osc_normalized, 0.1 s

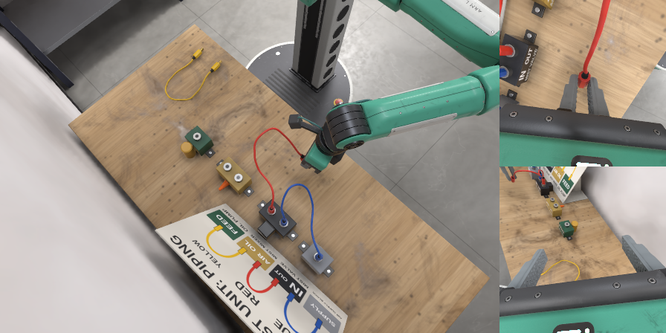R 479 -97 1181, 53 70 -48, 84 -37 39, 110. L 465 437 971, 20 -20 -96, -95 -26 -14, 15. Base. Camera 734 588 1797, -18 -28 -94, -72 69 -7

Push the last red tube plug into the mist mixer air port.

[0.000, 0.000, 0.000, 0.000, 0.000, 0.000, -1.00, 0.034, -0.092, 0.014, -0.089, -0.011, 0.060, 1.00, 0.000, 0.000, 0.000]
